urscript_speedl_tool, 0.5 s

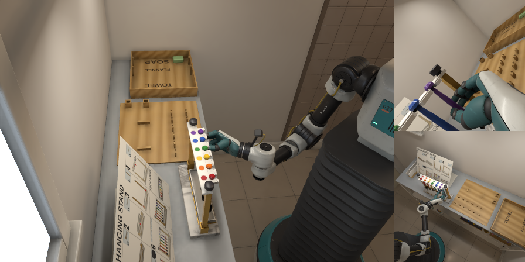R 61 841 838, -93 6 -35, -36 -4 93, 7, tips 16 35 124, 24 57 125, 6 57 126, -10 42 56, -22 42 51. Base. Camera 1016, 4 68 73, 100 -6 0

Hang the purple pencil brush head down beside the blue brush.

speedl(in_tool([0.000, 0.000, 0.000, 0.00, 0.00, 0.00]), a=5)
rq_move(211)
set_thumb([-0.002, -0.035, 0.008])
set_index([0.003, 0.022, 0.004])
set_middle([0.001, 0.024, 0.005])
set_ring([0.001, -0.001, -0.001])
set_little([0.000, 0.000, 0.000])
set_base([0.000, 0.000, 0.000])
